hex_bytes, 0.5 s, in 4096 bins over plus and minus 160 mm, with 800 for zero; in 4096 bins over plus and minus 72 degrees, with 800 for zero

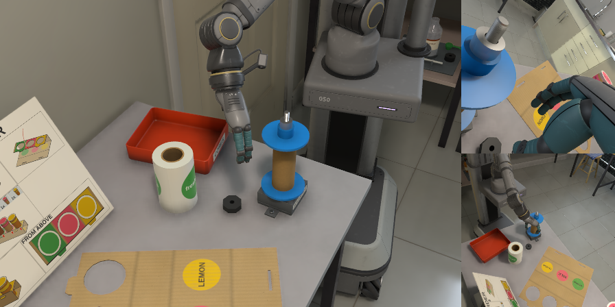R 0 669 771, -1 100 0, 18 0 -98, 47, tips 12 10 104, 20 69 105, 5 69 106. Base. Camera 831, -2 66 75, 100 3 0

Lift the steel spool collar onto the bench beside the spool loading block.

B807B84FE7FB80980B69C800800800800800800800800800800800800
